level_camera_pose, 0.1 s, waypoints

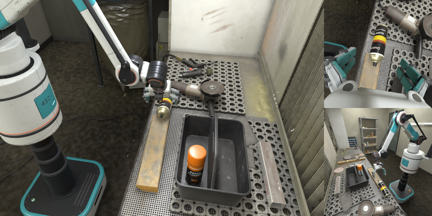R 1 694 844, 8 87 48, 99 0 -16, 120. Camera 866, 0 66 75, 100 0 0
R500674461508587548599500484120

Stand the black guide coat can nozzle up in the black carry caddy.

R501688469508587548599500485120
